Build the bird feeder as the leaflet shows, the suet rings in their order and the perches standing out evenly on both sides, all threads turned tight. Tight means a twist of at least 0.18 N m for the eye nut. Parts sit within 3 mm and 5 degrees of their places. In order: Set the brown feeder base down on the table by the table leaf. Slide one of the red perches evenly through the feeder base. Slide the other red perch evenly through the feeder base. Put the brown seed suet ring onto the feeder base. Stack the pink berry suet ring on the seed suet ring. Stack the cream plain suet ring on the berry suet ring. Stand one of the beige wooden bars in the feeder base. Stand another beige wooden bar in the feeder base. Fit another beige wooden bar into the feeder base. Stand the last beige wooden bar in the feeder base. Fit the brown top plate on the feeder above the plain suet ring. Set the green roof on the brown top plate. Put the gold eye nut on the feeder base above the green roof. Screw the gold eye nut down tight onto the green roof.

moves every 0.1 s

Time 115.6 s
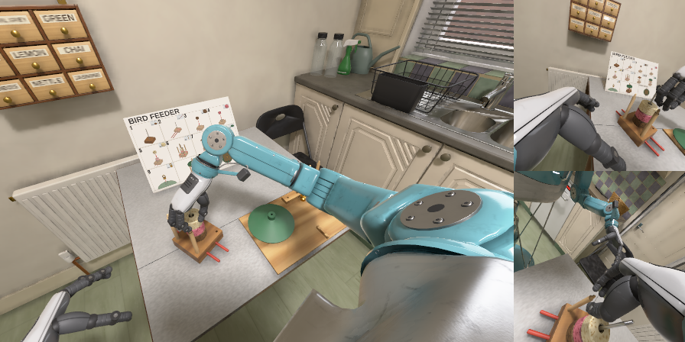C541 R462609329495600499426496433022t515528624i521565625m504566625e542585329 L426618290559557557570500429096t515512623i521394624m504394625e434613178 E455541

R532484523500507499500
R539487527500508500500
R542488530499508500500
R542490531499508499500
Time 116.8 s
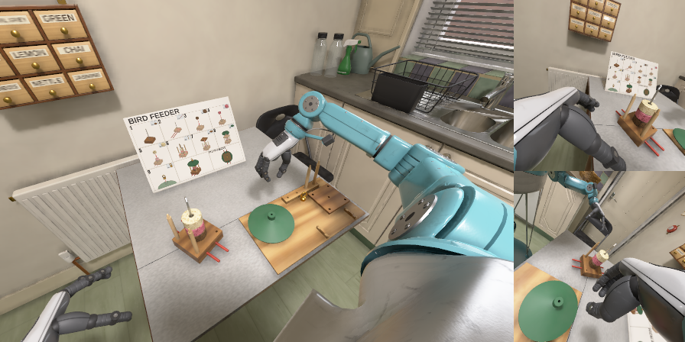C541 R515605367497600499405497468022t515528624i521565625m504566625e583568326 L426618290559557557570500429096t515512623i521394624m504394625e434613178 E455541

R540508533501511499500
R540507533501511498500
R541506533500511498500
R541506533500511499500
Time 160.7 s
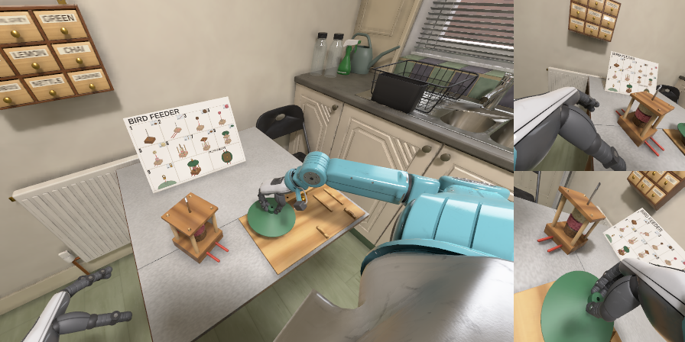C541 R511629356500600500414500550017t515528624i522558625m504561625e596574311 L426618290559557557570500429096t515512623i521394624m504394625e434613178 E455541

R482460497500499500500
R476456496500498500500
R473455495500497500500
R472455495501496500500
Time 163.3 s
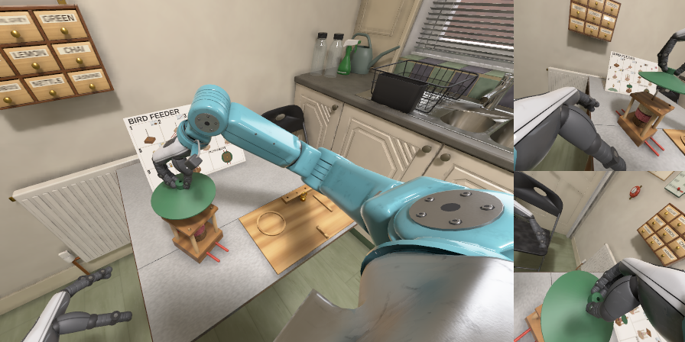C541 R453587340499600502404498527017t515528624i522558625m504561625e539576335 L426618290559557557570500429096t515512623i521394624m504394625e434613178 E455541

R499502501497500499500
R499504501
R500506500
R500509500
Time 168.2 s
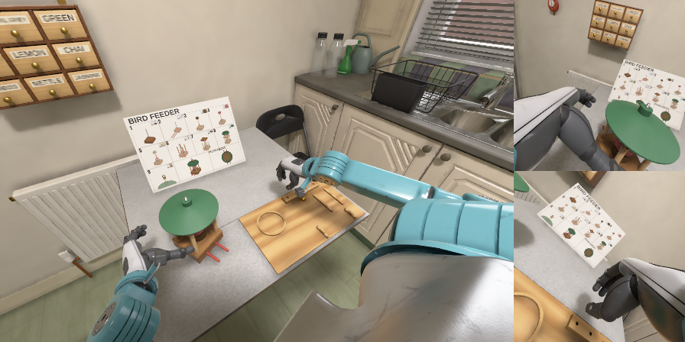C541 R527623378488596524453473584024t515527624i522566625m504566625e600577301 L444617319533554577592501460096t515524617i521383617m504382618e422604208 E455541

R542526517503511502500 L488554504500512500500e491499487
R538524515502511502500 L489549505500511500500e494499493
R532522512502510502500 L491540505500509500500e497499499
R523518509502507501500 L495529506500506500500
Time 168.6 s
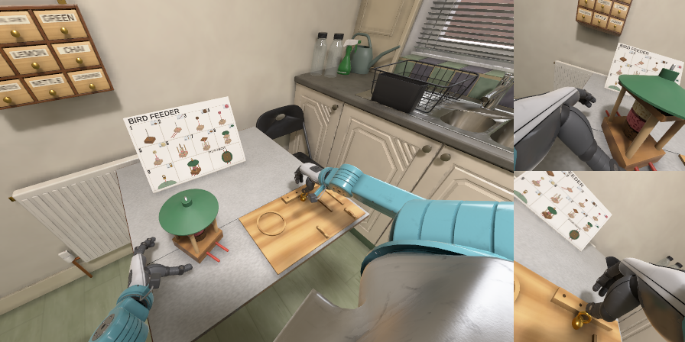C541 R542633383489595529467469589024t515527624i522566625m504566625e601583292 L440637321545555571585500447096t515524617i521383617m504382618e419603205 E455541

R512515505501504501500 L500518508500503500500
R504511502501503500500 L503509508
R501506500 L502504504
R500501500500500500500 L501501501500500500500
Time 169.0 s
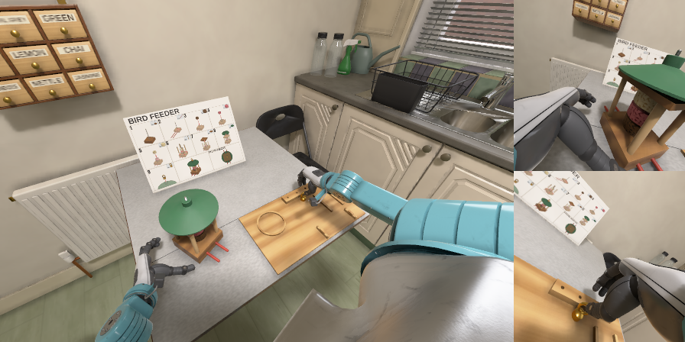C541 R544636384490595530470468590024t515527624i522566625m504566625e599586290 L441640323546554570584500445096t515524617i521383617m504382618e421604207 E455541

R500500500
hold
hold
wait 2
R500507499 L505505507
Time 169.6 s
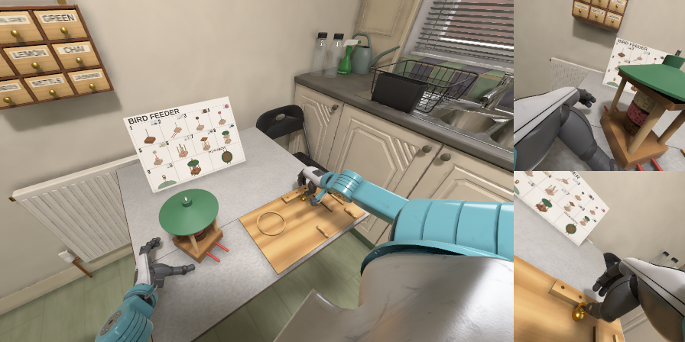C541 R544636384489595530470468590024t515527624i522566625m504566625e599586290 L441640323546554570584500445096t515524617i521383617m504382618e422604207 E455541

R500514498500500499500t500503500i499499500m500498500 L509510514500501500500
R500516499t500503499i499500500m500499500 L511512516
R500514500t500507499i500498500m500498500 L510511515
R500508500t499500500i500500501m500501500 L509511514
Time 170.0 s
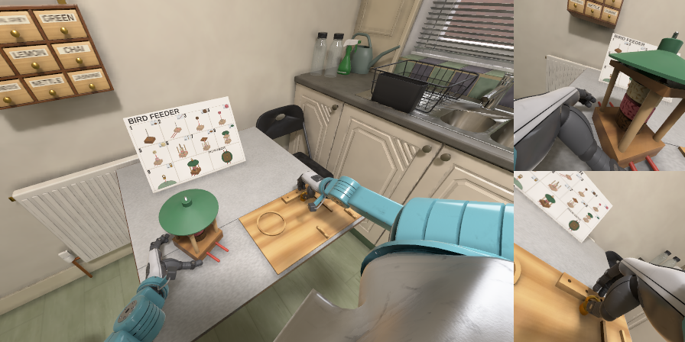C541 R544642384490595530470469590019t515531624i521565625m504565625e597589289 L445645330547554570583500444096t515524617i521383617m504382618e428605213 E455541

R501504500t500503500i500499500m500499500 L508509512
Rt500498500i500499500m500499500 L505506508
Rt500502500i500498500
Rt500498500i500499500m500499500
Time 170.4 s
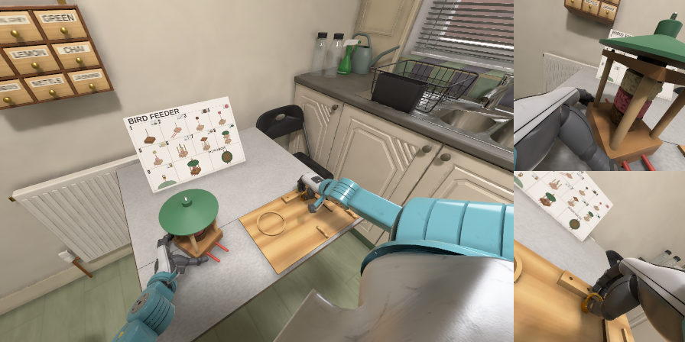C541 R544643384490595530470469590018t515532624i521564625m504564625e597589289 L448648333547554570583500444096t515524617i521383617m504382618e433605217 E455541

hold
Rt500503500i500495500m500496500 Lt500495503i500504503m500505503
Ri500496500m500496500
Ri500495500m500495500 Li500504503m500504503
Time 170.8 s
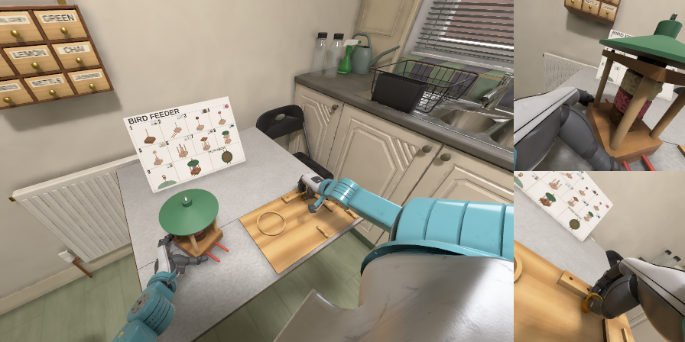C541 R544643384490595530470469590011t515534624i521559625m504560625e597589289 L448648333547554570583500444096t515521619i521386619m504386621e433605217 E455541

Rt500503500i500495500m500495500 Lt500502499i500505503m500504503
Rt500503500i500495500m500495500 Li500505503m500504503
Rt500503500i500495500m500495500 Li500502501m500505503
Rt500503500i500495500m500495500 Lm500506502
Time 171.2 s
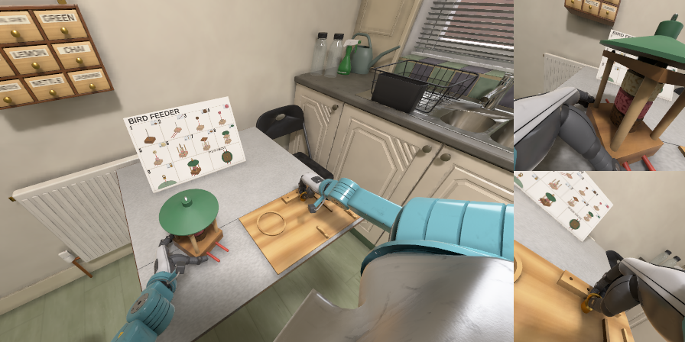C541 R544643384490595530470469590002t515537624i521554626m504554625e597589289 L447648333546554570583500444096t515523618i521388621m504391624e433605217 E455541

Rt500504500i500496500m500495500 Lt500501499i500500499m500506501
Rm500497500 Lm500501500
Rt500504501 Lt500494502i500504502m500501500
Rt500502499i500497499 L501500500t500489504i500507503m500503501
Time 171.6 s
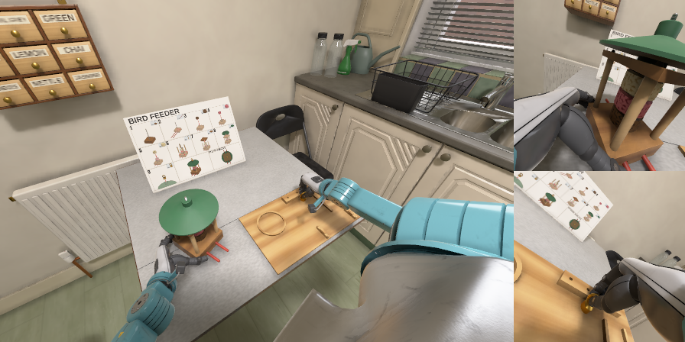C541 R544643384490595530470469590000t515540625i521552626m504552626e597589289 L448648333546554570583500444096t515520618i521389621m504392624e433605217 E455541

Rt501506497i499494497m500497498 Lt500487505i500509504m500505501
Rt501511495i499490496m500495497 Li500509503m500505501
Rt501513495 Lt501492502i499510503m500507501
Ri500494498 Lt501493502
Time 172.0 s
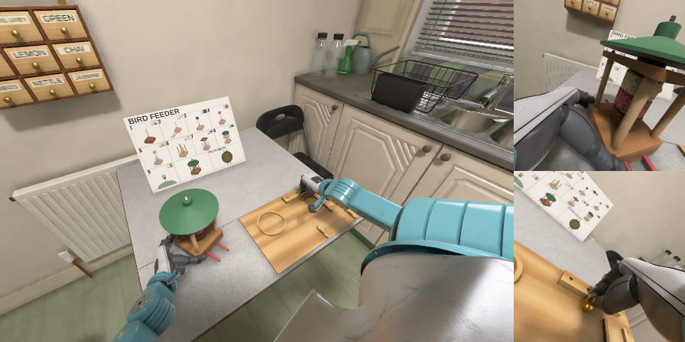C541 R544643384490595530470469590000t515540624i521549625m504551625e597589290 L448648333546554570583501444096t515514621i522391622m504393625e433605217 E455541

Lm500508501
R500498500
R500495500i499493497
R499492500
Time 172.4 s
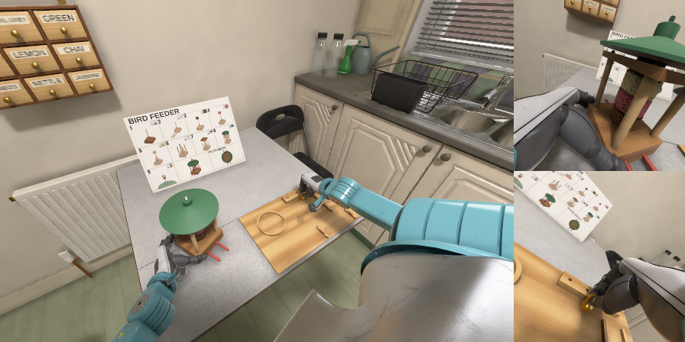C541 R544642384490595530470469590000t515540624i521549625m504551625e597589289 L448648333546554570583501444096t515514621i522391622m504393625e433605217 E455541

R499491501
R500492501
hold
hold
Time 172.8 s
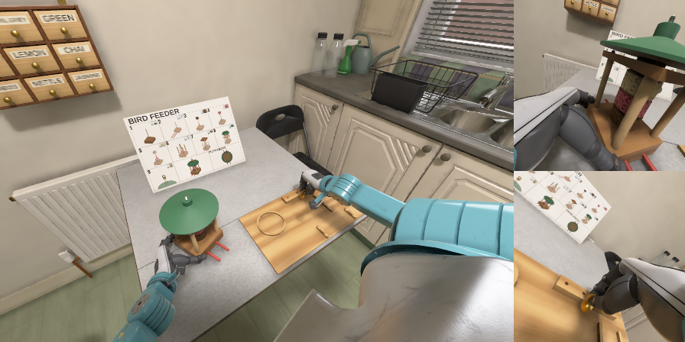C541 R544639384490595530470469590000t515540624i521549625m504551625e598588290 L448648333546554570583501444096t515514621i522391622m504393625e433605217 E455541

R500500500
hold
Lt500495501i498510503
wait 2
R498494499
R493488497500499500500
R484484494500497500500
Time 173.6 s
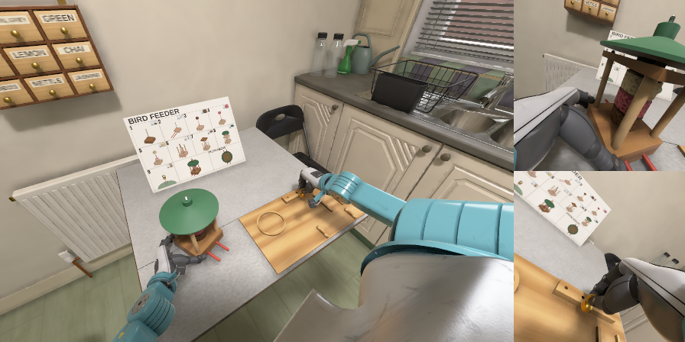C541 R542636383490595530469469590000t515540624i521549625m504551625e598587290 L448648333546554570583501444096t515514621i522391622m504393625e433605217 E455541

R475481490500496499500
R467477487500495499500
R461473486499494500500 Lt500496501m501509502
R459472485499493500500
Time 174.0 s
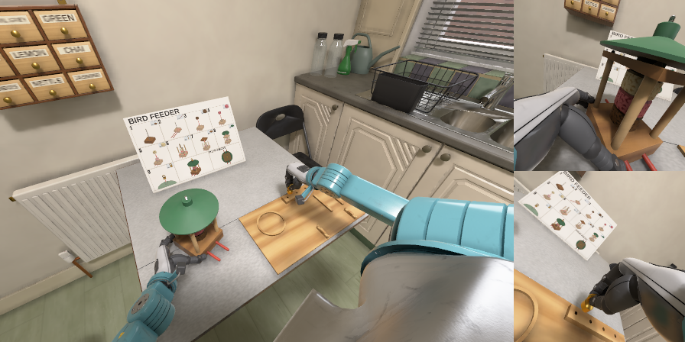C541 R527625378488595528462469587000t515540624i521549625m504551625e597587293 L448648333546554570583501444096t515514621i522391622m504393625e433605217 E455541

R459471486499493499500e493493523
R460469488499491499500 Le496497502
R461466490499489499500
R462465491499487498500
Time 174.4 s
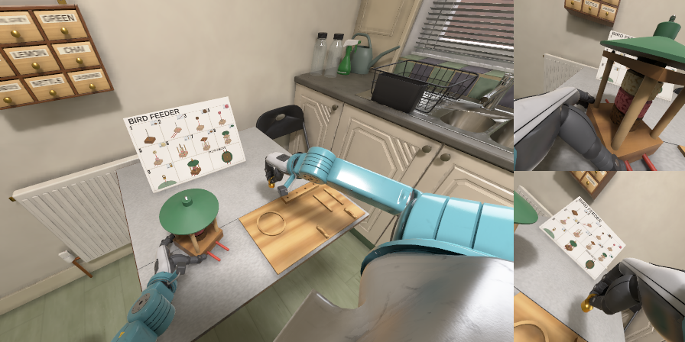C541 R510612372487596526449471581000t515540624i521549625m504551625e594583305 L448648333546554570583501444096t515514621i522391622m504393626e432604217 E455541

R462465491499485498500 L500501500499500499500
R461469487499487499500
R459474483499490500500
R457478479499492500500
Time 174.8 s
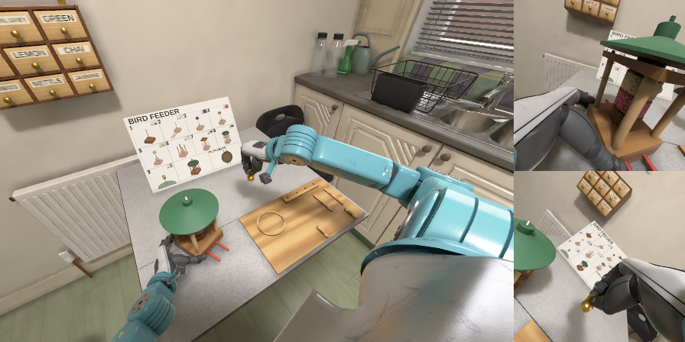C541 R493599366485596522435473571000t515540624i521549625m504551625e587576319 L448648333546555570583501444096t515514621i522391622m504393626e432604217 E455541

R457481477499494500500
R457484475499495500500
R456486474500496500500
R456487473500497500500
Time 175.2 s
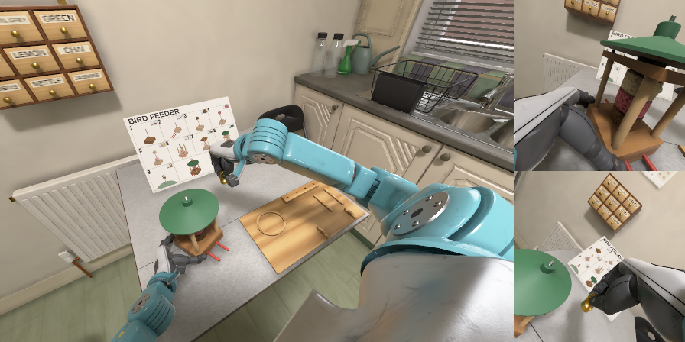C541 R474593355484597520430474567000t515540624i521549625m504551625e569582326 L448648333546555570583501445096t515514621i522391622m504393626e432604217 E455541

R456488473500497500500 Lt501496501i497511503
R458490473499497500500
R462492475499497500500t502512496i499494498m501495497
R470494480
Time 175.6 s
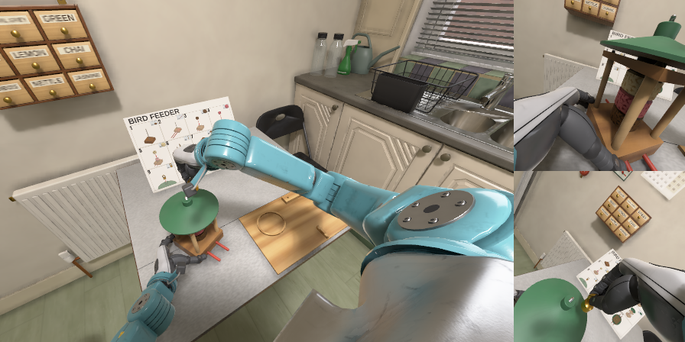C541 R457589345484597519428475564000t515541624i521550625m505551625e546587328 L448648333546555570583501444096t515515621i522392622m504393626e432604217 E455541

R478498486500498500500
R488504493
R496509498
R500508500
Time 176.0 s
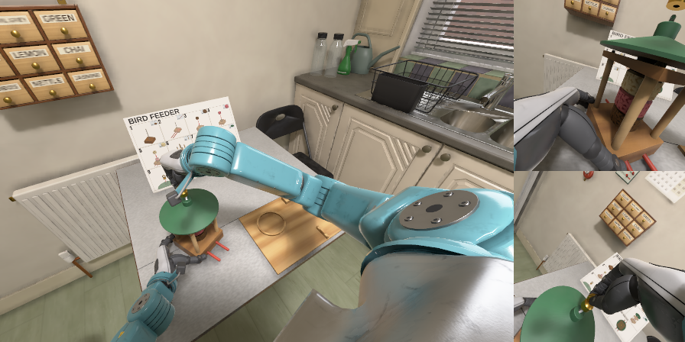C541 R452591342484597519427475564000t515541624i521549625m505551625e540588327 L448648333546555570583501444096t515515621i522392622m504393626e432604217 E455541

hold
hold
hold
R500500500
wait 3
R500501500
R501502501499500499500
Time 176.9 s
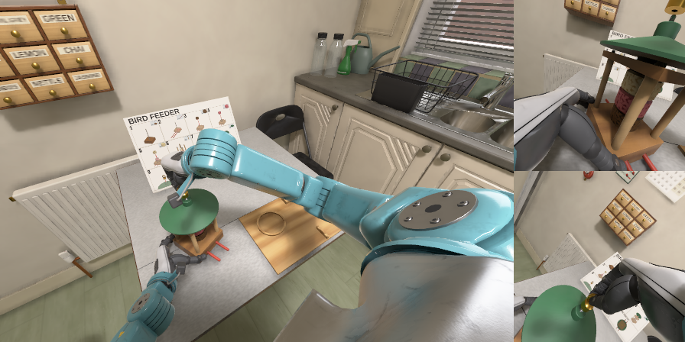C541 R453592342484597519427475564000t515541624i521549625m505551625e541589327 L448648333546555570583501444096t515515621i522392622m504393626e432604217 E455541

R501503501
R500503501
R500504500
R500505500
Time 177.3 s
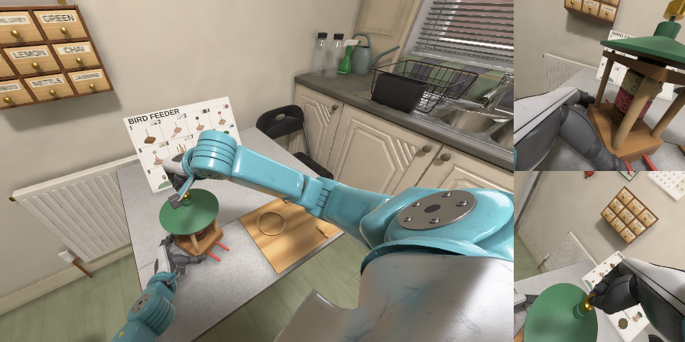C541 R453593342484597518427476564000t515541624i521549625m505551625e541589327 L448648333546555570583501444096t515515621i522392622m504393626e432604217 E455541

R500505500
hold
R500501500
R500501500
Lt499496501m501508501
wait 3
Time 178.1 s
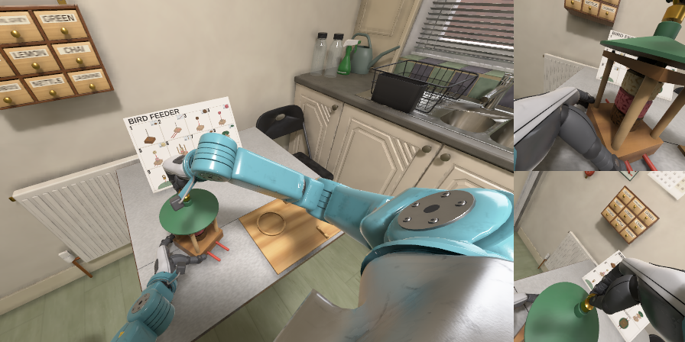C541 R453594342484597518427476564000t515541624i521550625m505551625e542589326 L448648333546555570583501444096t515515621i522392622m505393626e432604217 E455541

Rt503511496i499493497e503492507
Re508479516
Rt503510496i499494497m499496498e511471520
Re510468519
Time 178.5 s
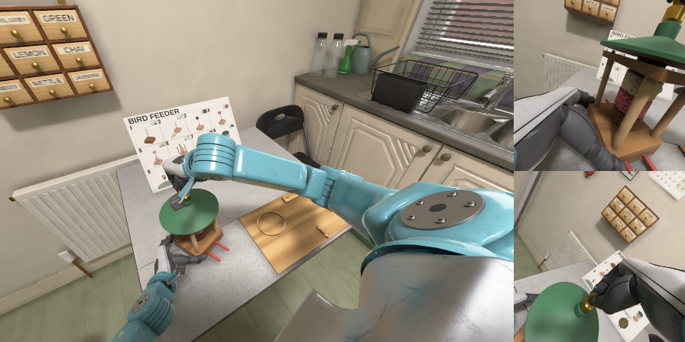C541 R453594342485597518427476564000t515541624i521549625m505551625e544582332 L447648333546555570583501444096t515515621i522392622m505393626e432604217 E455541

Ri500495498e508467518
R499500500t503509497e506467516
Re505468514
Re502469511
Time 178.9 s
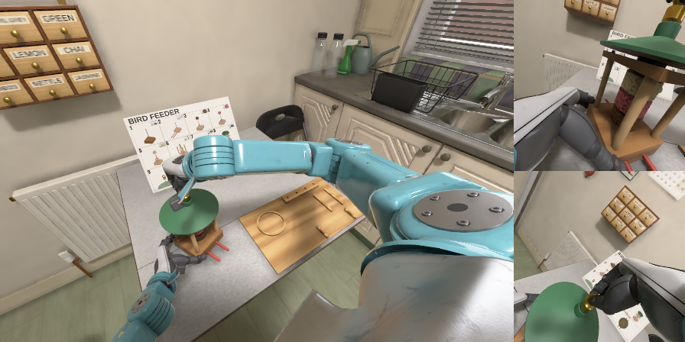C541 R453594342485597518427476564000t515541624i521550625m503551625e547568339 L447648333546555570583501444096t515515621i522392622m505393626e432604217 E455541

Re502470510
Re501470508
Re500470507
Re498471505
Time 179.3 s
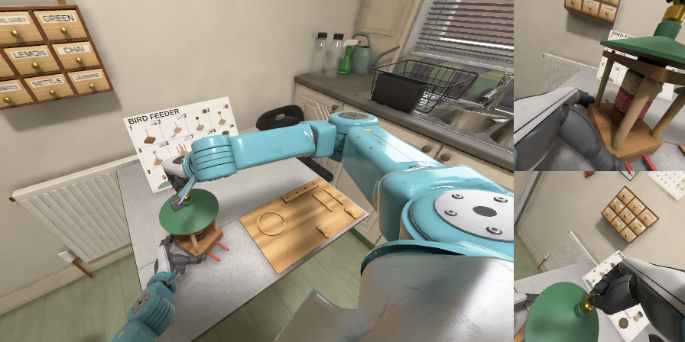C541 R453594342484597518427476564000t515541624i521550625m503551625e548555342 L447648333546555570583501444096t515515621i521392622m505393626e432604217 E455541

Re497472504
Re496471503 L501501501
Re495471502
Re495470501
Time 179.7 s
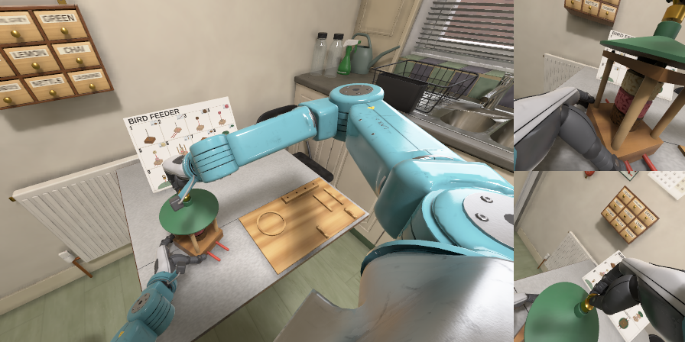C541 R453594342484597518427476564000t515541624i521550625m503551625e547543344 L447648333546555570583501444096t515515621i522392622m505393626e432604217 E455541

Re492470499
R500500500500503500500e489472498 Lt501496501
R500500500500520499500e471483498
R499500500500538499500
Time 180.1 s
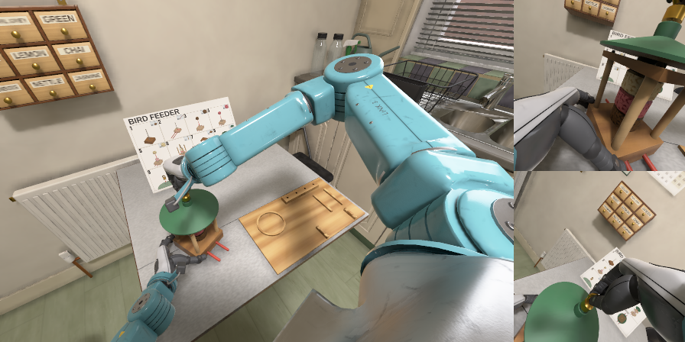C541 R453595342487597519435477572000t516541624i522550625m503551625e540532343 L447648333546555570583501445096t515515621i521392622m505393626e432604218 E455541

R498500500500545500500t501509497i499494498m501495498e438498490
R499500500501545500500
R499500500501545500500i499493497e445501483
R499501500500545499500t502509497e447494478
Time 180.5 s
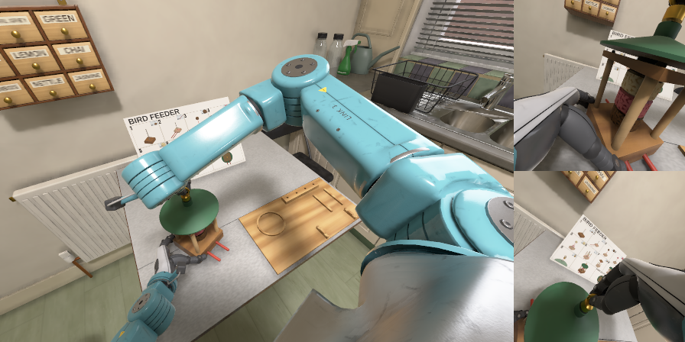C541 R453595343501597523493477597000t515540624i521549625m504551625e517532339 L447648333546555570583501445096t515515621i521392622m505394626e432604218 E455541

R499501500500545499500e450485473
R499500500501542499500e457485472
R499500499501530500500
R500500499500517500500t502507498i499496499m500496498e485501490
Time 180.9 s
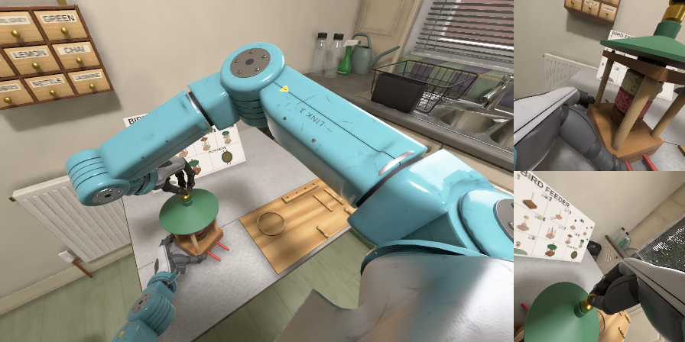C541 R454594343514597520546476585000t515540624i521549625m504551626e500527329 L448648333546555570583501444096t515515621i521392622m505394626e432604218 E455541

R500500499t501502499i500499499m500499499
Rt500499500i500500499m500501500
Rt500499500i500501500m500501500
Rt500499500i500505501m500502500
Rt500498500i500504500m500503500
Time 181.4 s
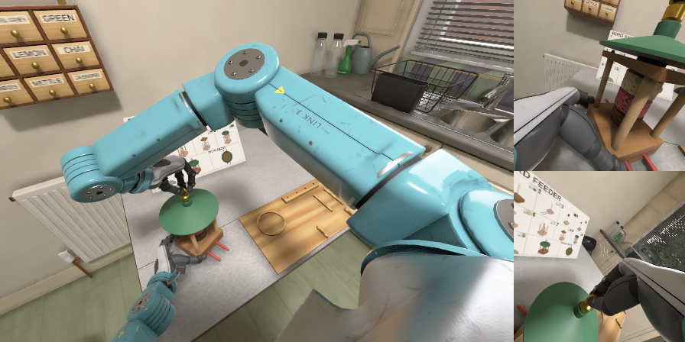C541 R454594343515597519551476583000t515538624i521550625m504553625e498527328 L448648333546555570583501445096t515515621i521392622m505394626e432604217 E455541

Rt501494500i501509500m500508500
Rt501488500i500518498m500513500
Rt500487500i500521497m500514500
Rt500492500i500513499
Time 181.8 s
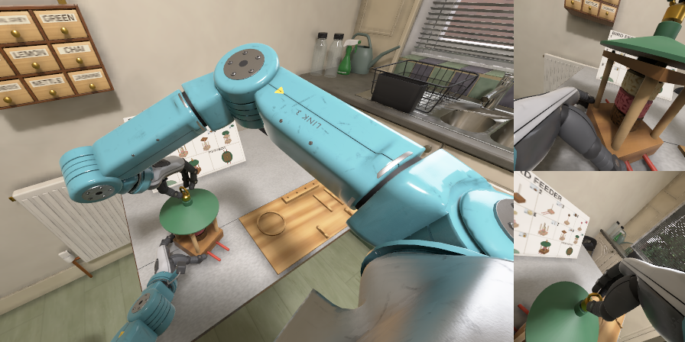C541 R454594342515597519551476583023t515528624i521565624m504565625e498527328 L448648333546555570583501444096t515515621i521392622m505394626e432604217 E455541

Ri500504501
R500500500500501500500m500501500
R500500501500500500500t500497500i500502501m500503500
R500500501497494502500t500496500i500503500m500504500e506493503
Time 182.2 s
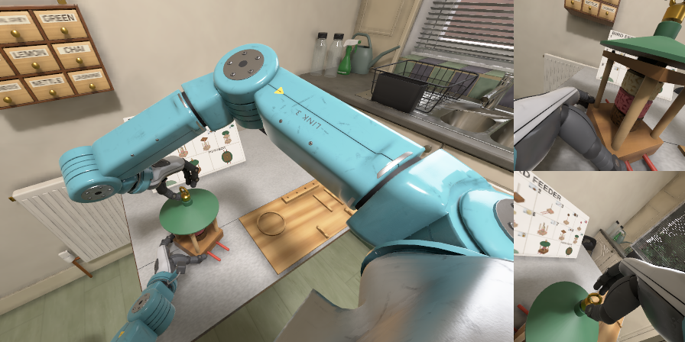C541 R454594342515597519551476583031t515524624i521570625m504570625e498527328 L448648333546555570583501444096t515515621i521392622m505394626e432604217 E455541

R500500500494485504500i500503500
R501500500493471504500
R501501500492458503500e542486521
R501502499492451501500
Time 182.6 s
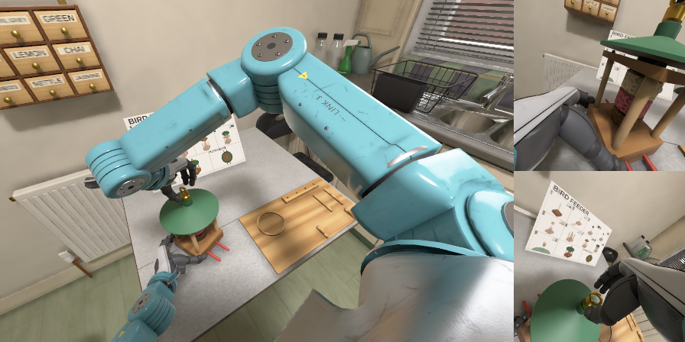C541 R453595342504599513515487598037t515521624i521573625m504573625e510522334 L448648333546555570583501444096t515515621i521392622m505394626e432604218 E455541

R501504499492450500500e553494519
R501505499491450499500e554499516
R501506500492450498500e550504512
R501505500495450498500e544505508
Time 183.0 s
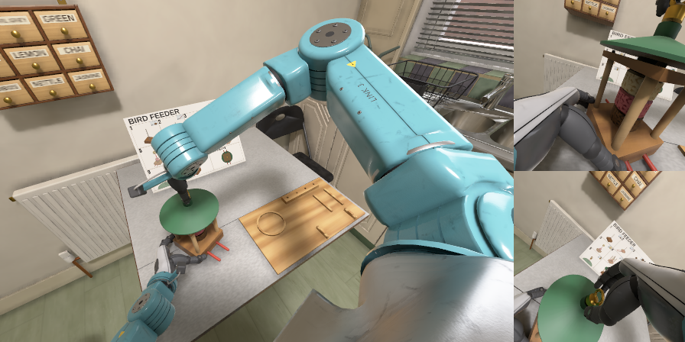C541 R453597341501600502444499583038t515521624i521573625m504573625e532521340 L448648333546555570583501444096t515515621i521392622m505394626e432604218 E455541

R502506501497451499500e539510506
R501505502499456500500e528507503
R501505502499462501500 Li498511503m500508501
R500503502499466500500
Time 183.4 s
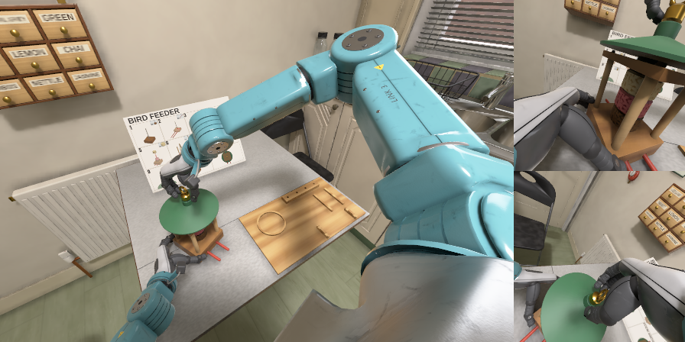C541 R454598341501600500407501537038t515521624i521573625m504573625e544523342 L448647333546555570583501445096t515515621i521392622m505394626e432604217 E455541

R501502502500468500500e506508502
R500501502500469501500e506522504
R500501502500469501500t500502500i500499500m500498500e506533505
R501501501500465500500t500505500i500496500m500495500e499540504
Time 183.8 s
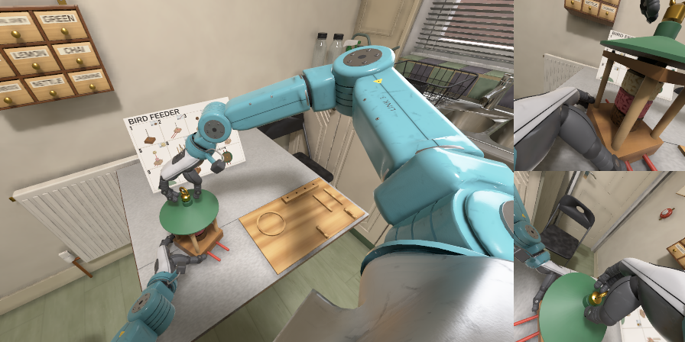C541 R454599341500600500400501491038t515521624i521573625m504573625e546532343 L447648333546555570583501444096t515515621i522393622m504394626e432604218 E455541

R501500501500460499500m500495500e487538503
R501501501500455500500t500504500i500496500m500495500
R500501501500452500500t500500501i500499500m500499500
R499499501499457500500t500503500i500498500m500499500
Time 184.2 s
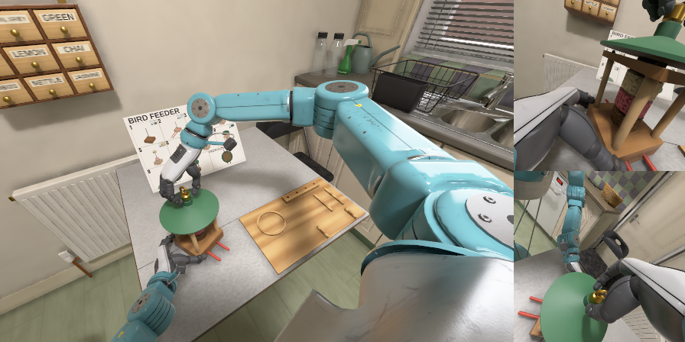C541 R455599342500600500429501429027t515526624i521568625m504567625e537543344 L448647333546555570583501444096t515515620i522393622m504394626e432604217 E455541

R500500501500468500500t500501500m500499500
R500500501500480500500t500505500i500496500m500495500
Rt500504500i500496500m500495500
Rt500504500i500496500m500495500
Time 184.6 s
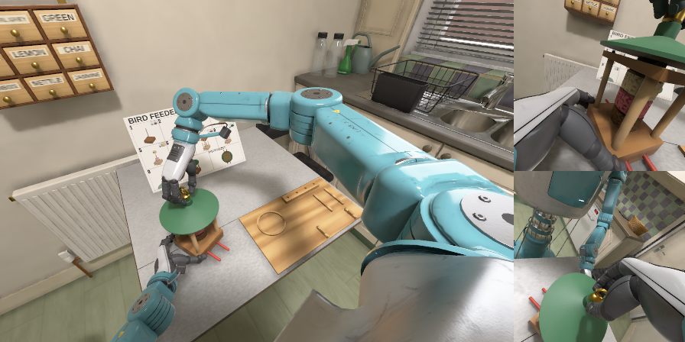C541 R455599342500600499456499410022t515528624i521566625m504565625e528545342 L448647333546555570583501445096t515515620i522393622m504394626e432604217 E455541

Rt500504500i500496500
Rt500501499i499500500m500499499
Rt500505498i500498499m500498498
Rt500506498
Ri500497499m500497499
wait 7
R500500502501502500500
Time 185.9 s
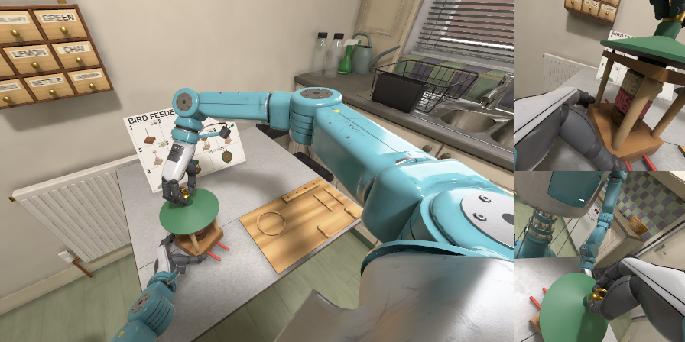C541 R455599342500600500456500410015t516532624i521563625m504562625e528545342 L448647333546555570583501444096t515515620i522393622m504394626e432604217 E455541

R500499502501507500500e507495501
R501499502501525500500
R501500501501543500500t500505499i500496499m501496499
R501500500500549501500t500506499e543488504 Lt498495501
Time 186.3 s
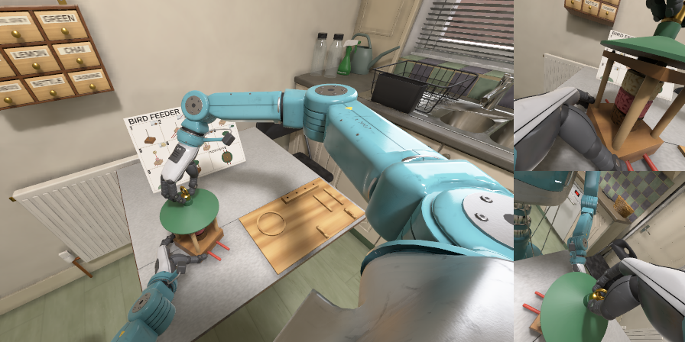C541 R455599342501600501428502431015t515533624i521563625m504563625e537544344 L448648333546555570583501445096t516515621i522393623m504394626e432604218 E455541

R500500500500548501500t500506498i500495498m500495498
R500500500500544501500i499495499e525478499
R500500500500539501500
R500500500500536501500
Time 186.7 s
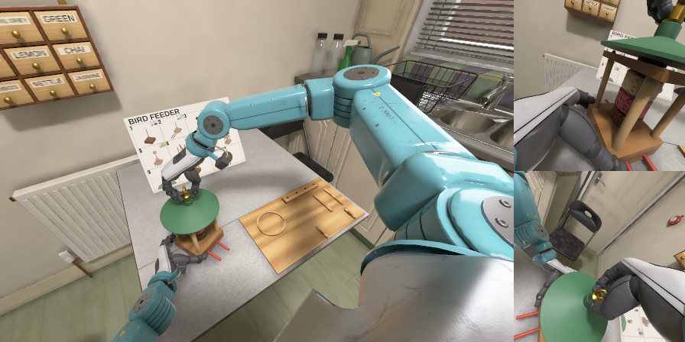C541 R455600342501600501401501488014t515533623i521562625m504563625e547536344 L448648333546555570583501445096t515515620i522393623m504394626e432604218 E455541

R499500500500536501500e501487499
R499500500500537501500
R499500500500538501500
R499499500500542501500
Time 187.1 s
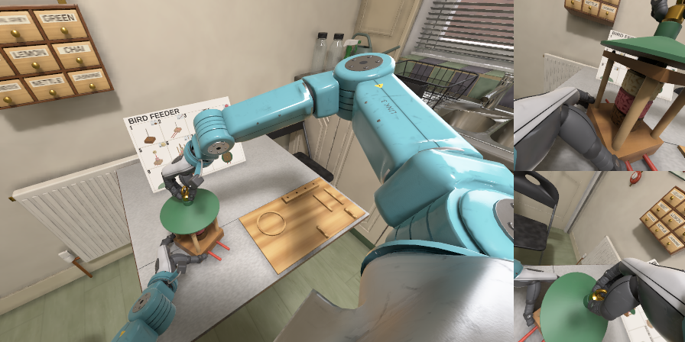C541 R454599341501600500409500541014t515533623i521562625m504562625e546532343 L448648333546555570583501445096t515515620i522393623m504394626e432604218 E455541

R498500501500549500500e468497499
R498500501500554500500
R498499501501556501500
R498499501501556501500t501508498e449502490
